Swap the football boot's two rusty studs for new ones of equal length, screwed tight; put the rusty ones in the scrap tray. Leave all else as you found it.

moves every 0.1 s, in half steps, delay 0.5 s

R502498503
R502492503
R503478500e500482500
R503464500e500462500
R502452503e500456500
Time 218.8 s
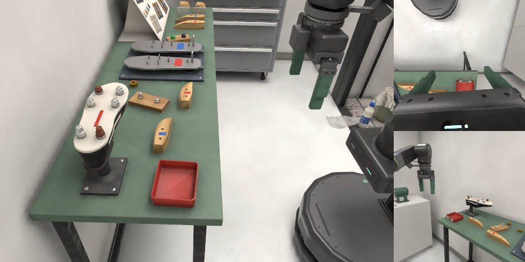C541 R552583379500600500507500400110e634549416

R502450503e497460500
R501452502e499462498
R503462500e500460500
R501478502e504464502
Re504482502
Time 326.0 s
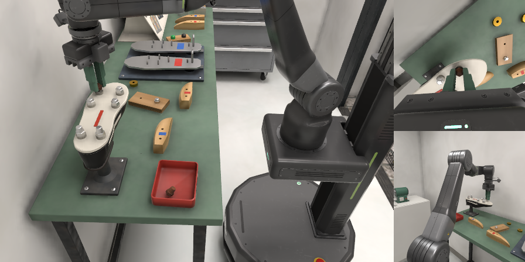C541 R439609416500600500551500586015e530539427

R573464444492470523500
R580480437492464527500
R584492434492460530500
R585498433490458531500
R586502435488458532500
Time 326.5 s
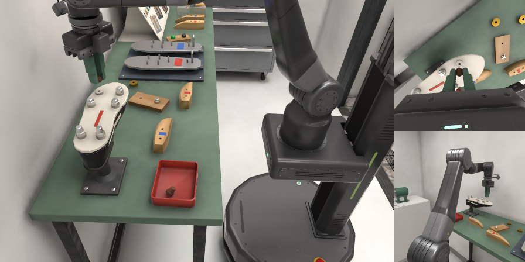C541 R441601414497600499547502588015e535536428

R585508433488456532500
R582518436490454531500
R579532438492456527500
R569554445496460522500
R555574457498464518500
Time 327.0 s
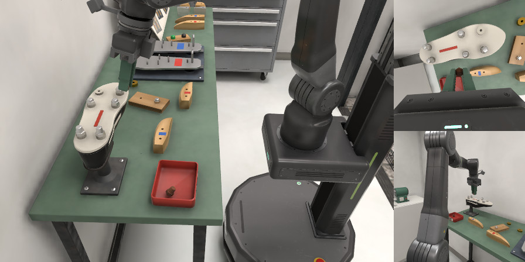C541 R460597398476596489516516597015e565523432

R537590469502470513500
R523598481506478508500
R514592488506484505500
R508576494505488504500
R504556499502492503500
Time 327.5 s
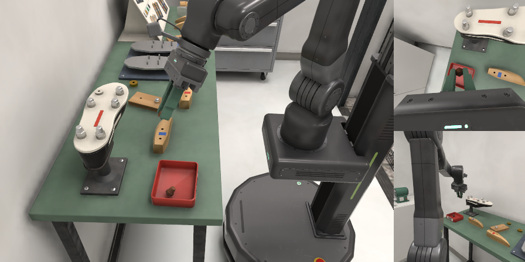C541 R484604379458584466466520592015e583519440

R503538500501496502500
R501518502
R501504502
R501500502
hold
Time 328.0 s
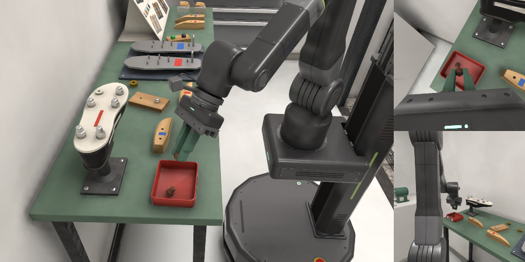C541 R490627373458582461448514584015e576521432

hold
hold
hold
R498500501
hold
hold
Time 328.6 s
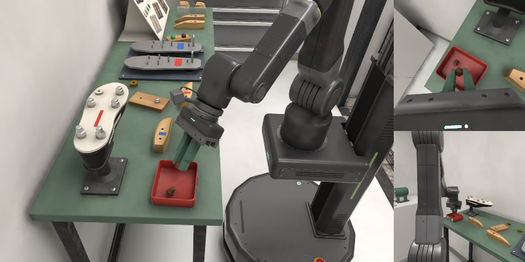C541 R491634373459582460445512583015e573522429

R501498502
hold
R501508502
R501524502
R500538500
R500544500
R501540502
R501530502
R501518502500500500510
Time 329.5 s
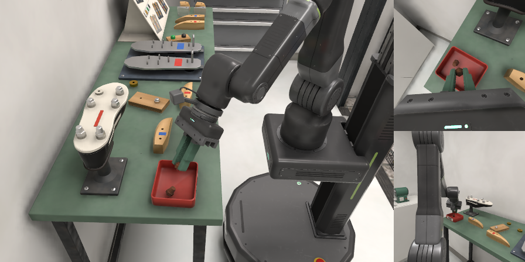C541 R491635373459582460445512583015e572522429

R501508502500500500507
hold
hold
hold
hold
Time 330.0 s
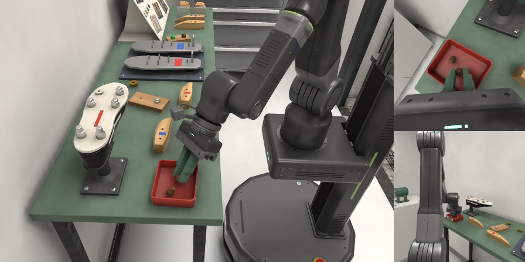C541 R491645373459582460445512583015e566524423

hold
hold
hold
hold
R501478502
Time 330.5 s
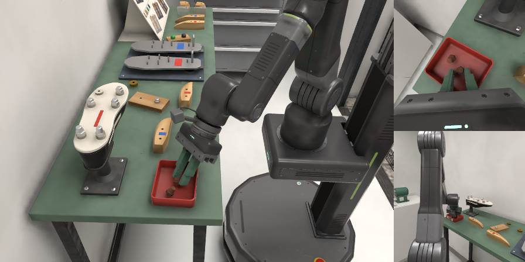C541 R491646373459582461445512583022e565525422

R500454503
R498434514497506500500
R493424529495516496503
R486426554494524495500
R481440577493532493505
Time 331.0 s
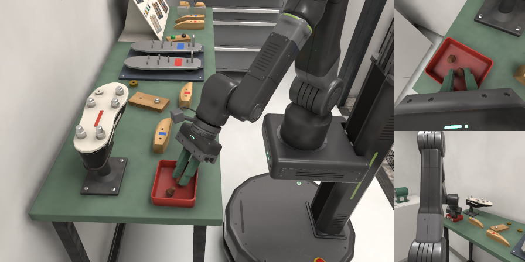C541 R491646373459582461445512583022e565525422

R475458590491538491500
R474472596492542489500
R472484600493546483500
R472490603497550478505
R473496604502552472500
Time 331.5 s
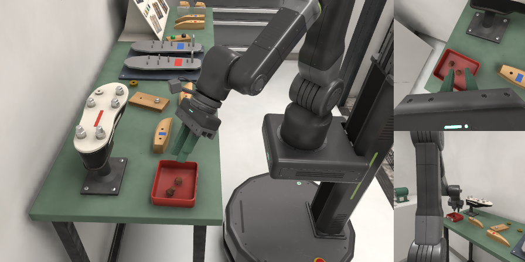C541 R489631377457582462452515586022e576521434

R473500604503552469500
R472502603503552466500
R472504603503552466500
R472510600504550468500
R474518599504548468500
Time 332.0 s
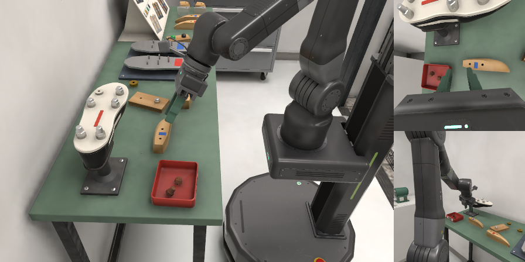C541 R483622403454585473491526596033e582519441

R475528593504546471500
R478536584503540473500
R483544563502530479500
R488548542502522486500
R496542522503514491500
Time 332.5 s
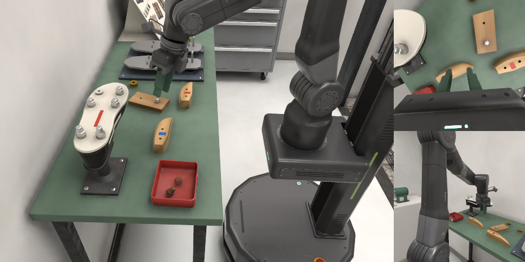C541 R475622434476597493548518586032e570521441

R500532510501506494500
R502518503
hold
hold
hold
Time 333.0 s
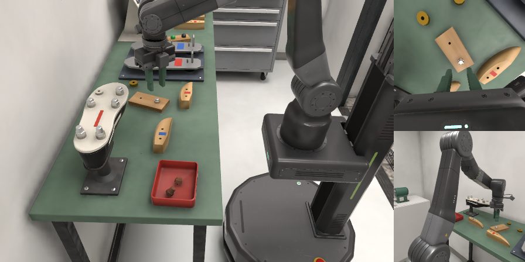C541 R470632453497600499576503565032e551527443

hold
hold
hold
R502498499
hold
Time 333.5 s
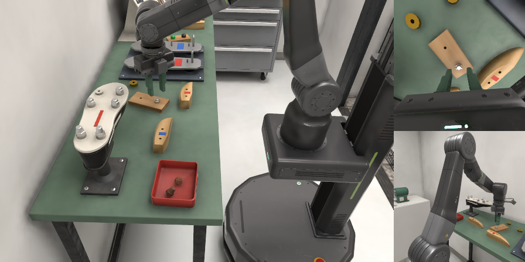C541 R470637455500600499578500563032e547528443

hold
hold
R502512499
R502526499
R502532499
R502528499
R503522500
R503516500
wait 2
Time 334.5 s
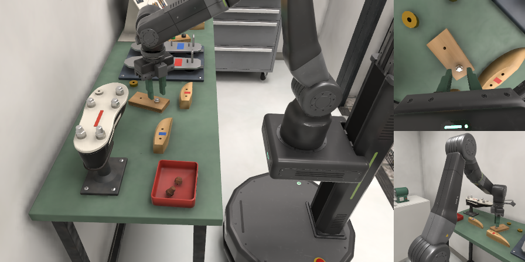C541 R470640454500600499578500563032e545529443

R501498502500500500467
hold
hold
R502498499
hold
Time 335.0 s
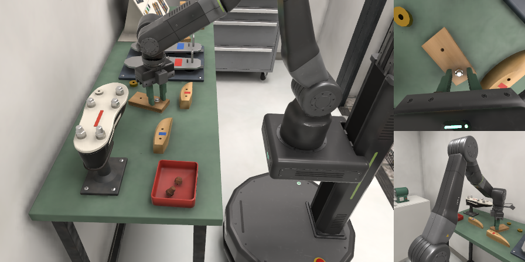C541 R470646454500600499578500563032e542530443

hold
hold
R503476500
R502448499501496502500
R500422497501490502500
R499406496500482500500
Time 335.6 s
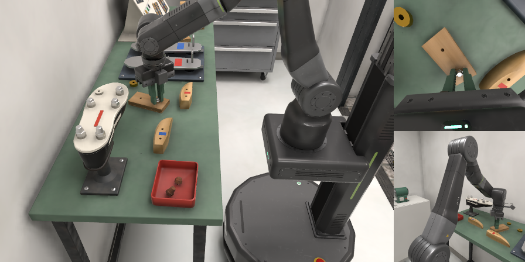C541 R470646454500600499578500563015e542530443

R494394492499476498500
R490392485499470498500
R484396477500464500500
R475400468500462500500
R465410456500458500500
